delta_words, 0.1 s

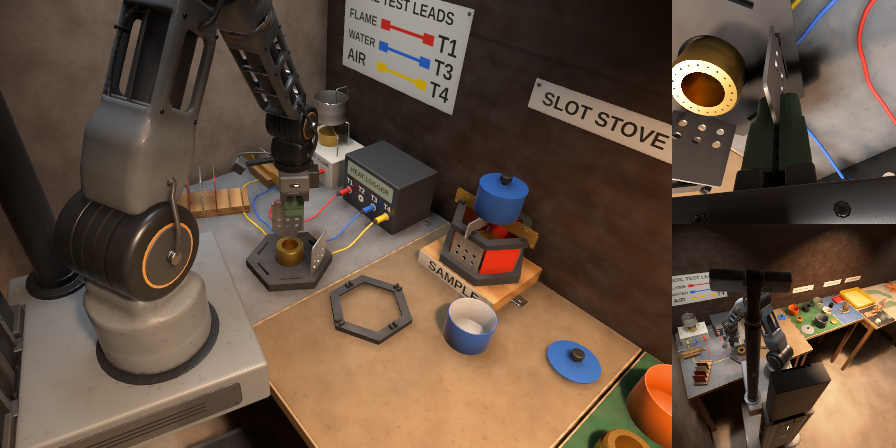R -62 531 723, 0 100 0, -14 0 99, 1. Base. Camera 1485, 3 62 79, 100 -4 0

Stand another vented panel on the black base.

R down 5 tipaway 0 close 1 B500500500
